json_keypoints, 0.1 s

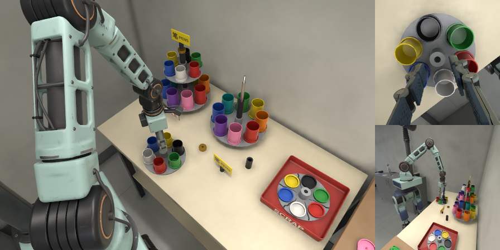R 327 299 99, 0 -1 -100, -30 -95 1, 42. Base. Camera 114 -249 905, 33 53 -78, 81 -58 -6
{"arm": {"points": [326.3, 299.7, 218.7, 335.8, 328.5, 98.5, 317.3, 269.1, 98.9]}, "base": [0.0, 0.0, 0.000]}

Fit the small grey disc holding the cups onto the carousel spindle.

{"arm": {"points": [325.7, 300.3, 205.7, 335.1, 329.3, 85.5, 316.7, 269.8, 85.8]}, "base": [-0.2, -0.2, 0.000]}
